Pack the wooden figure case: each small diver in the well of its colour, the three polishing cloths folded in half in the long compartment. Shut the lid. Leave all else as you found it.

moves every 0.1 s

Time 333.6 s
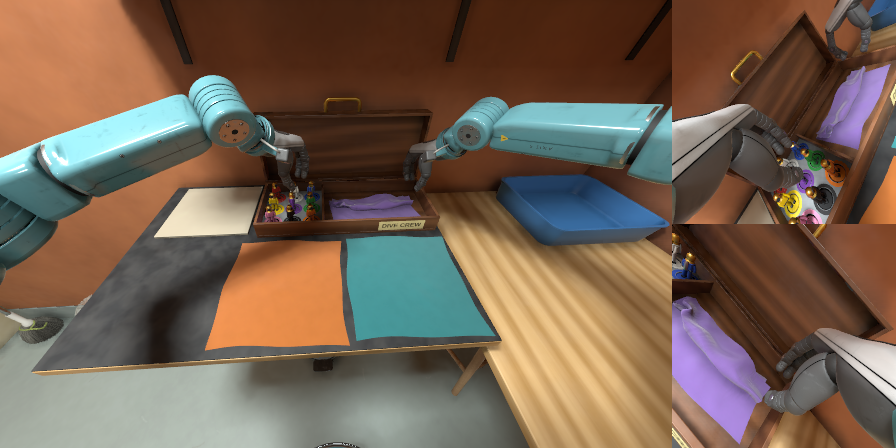C543 R553583381498600507474493596032t515524624i521570625m504570626e599525293 L476570361506599514462515409031t515476624i521430625m504430625e407539292 E497543

L469498483501505499500
L471499485501505499500
L477500489
L485500492500502500500
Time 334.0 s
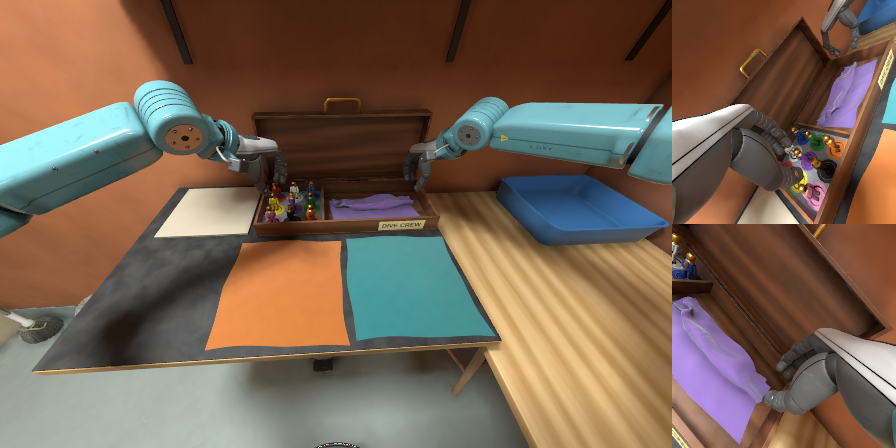C543 R553583381498600507474493596032t515524624i521570625m504570626e599525293 L466569356508598516457517412031t515476624i521430625m504430625e395541284 E497543

L493500496
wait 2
L500500500500500500500
L500500500
Rt504502500i500504501m500501500
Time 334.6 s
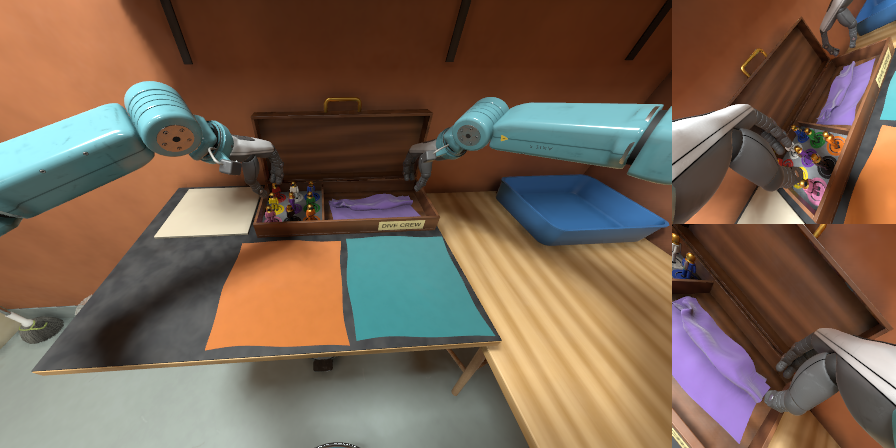C543 R553583381498600507474493596032t515524624i521570625m504570626e599525293 L464569355508598516456517412031t515476624i521430625m504430625e393541283 E497543

Rt528515497i501523500m500512503
Rt548535485i503549491m500534503
Rt548553469i504558479m500564490
Rt522562457i504549473m500563480
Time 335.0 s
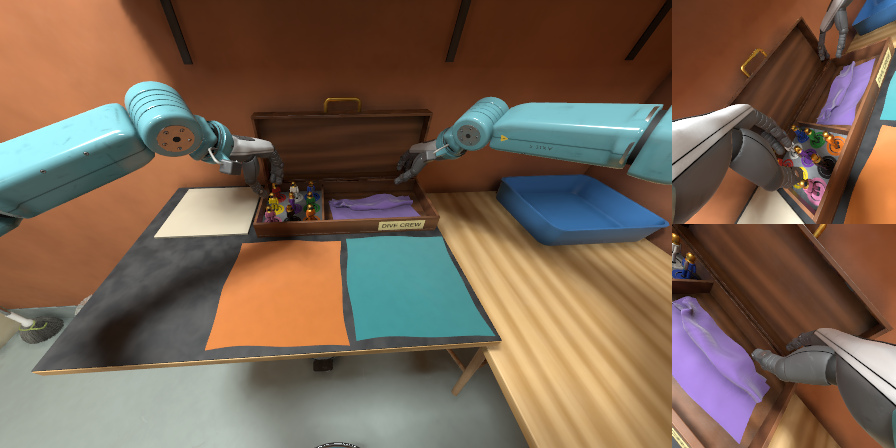C543 R553583381498600507474493596043t568562606i524623614m504618626e599525293 L464569355508598516456517412031t515476624i521430625m504430625e393541283 E497543

Rt495552460i503528479m500548475
Rt484531477
Rt491510492i499500501m500508493
Rt497495505i493477519m500480513
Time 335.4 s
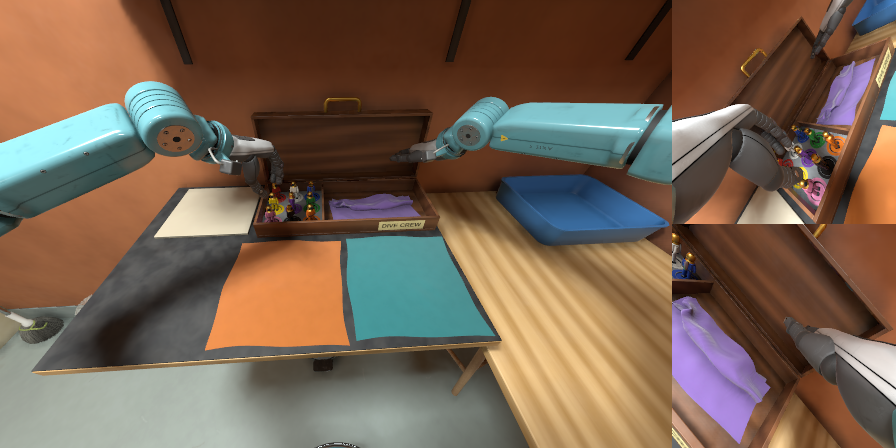C543 R553583381498600507474493596029t559602575i526642599m504651605e599525293 L464569355508598516456517412031t515476624i521430625m504430625e393541283 E497543

Rt495479512i490445529m499431519
Rt484465513i493420523m501400488
Rt472456503i497429508m502417459
Rt470461496m502458455
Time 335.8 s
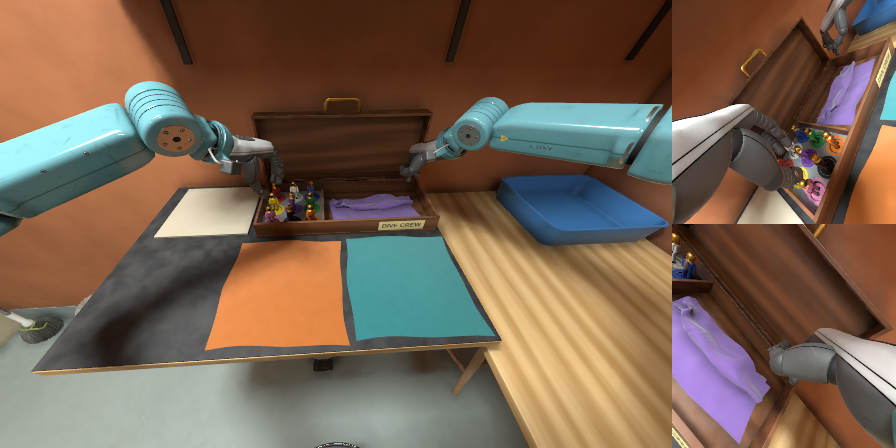C543 R553583381498600507474493596000t539565587i517559628m505547592e599525293 L464569355508598516456517412031t515476624i521430625m504430625e393541283 E497543

Rt478473493i501483497
Rt490488497i500494498
Rt496497497m501500494
R499500501t499499499i500498500
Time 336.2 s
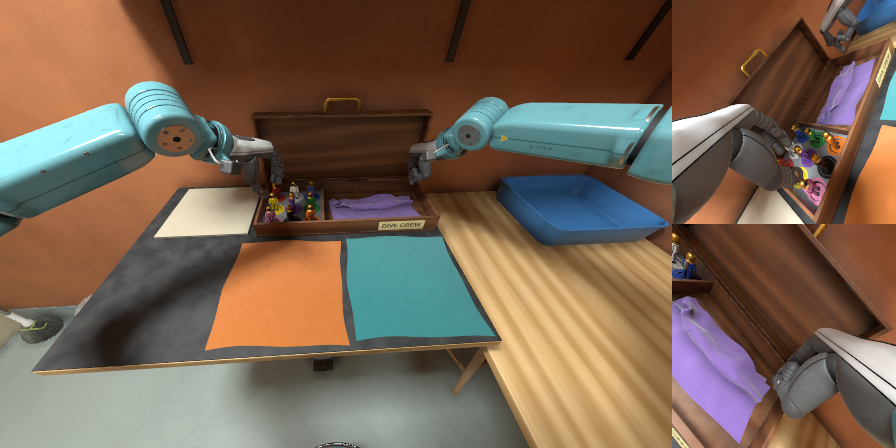C543 R553583381498600507474493596000t523546583i517549625m506543578e599525293 L464569355508598516456517412031t515476624i521430625m504430625e393541283 E497543

R497500503500501500500t498498498i500499500
R494501506500502500500m500500499
R490502509501503500500
R488503511502504501500
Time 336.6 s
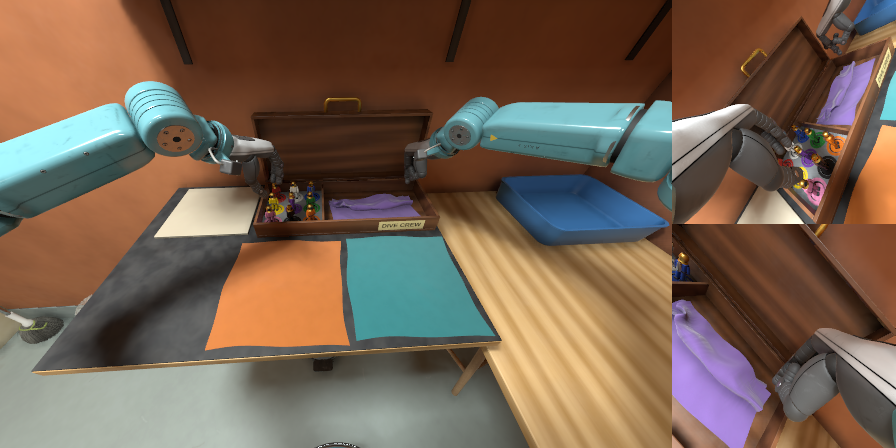C543 R550584384498600508477492597000t522544581i517548625m506544574e596526295 L464569355508598516456517412031t515476624i521430625m504430625e393541283 E497543

R487504512502504501500
R487505512502504500500
R486506512502504500500
R487508512502504500500
